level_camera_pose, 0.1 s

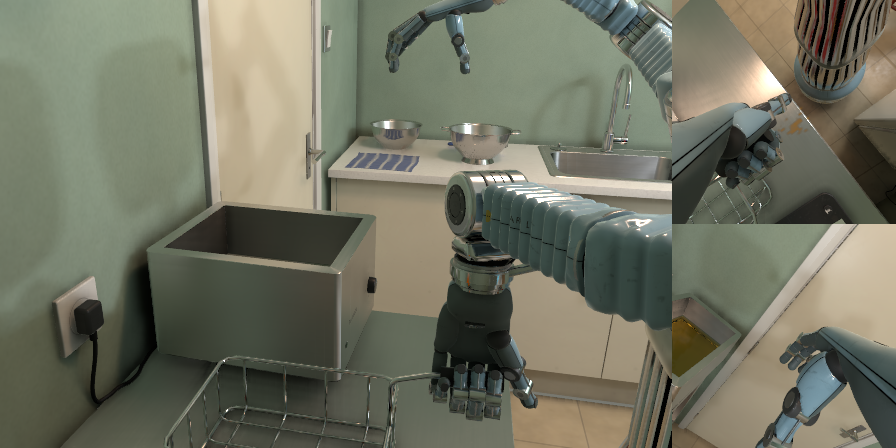R 176 97 1145, 0 100 0, -98 0 22, 108, tips 16 23 126, 25 155 127, 7 155 127, -11 156 122, -28 156 103. L 161 422 516, -16 61 -78, -13 -80 -59, 0, tips 67 -133 68, 24 -72 66, 6 -71 63, -13 -72 64, -30 -76 78. Camera 557, 0 34 94, 100 -1 0
R544524536500600500402500522108t500500500i500500500m500500500r500500500l500500500 L540606379484561422487420441000t500500500i500500500m500500500r500500500l500500500

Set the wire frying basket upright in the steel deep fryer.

L540606379483560422487420441000t499499500i500500498m500500496r500500498l500501499
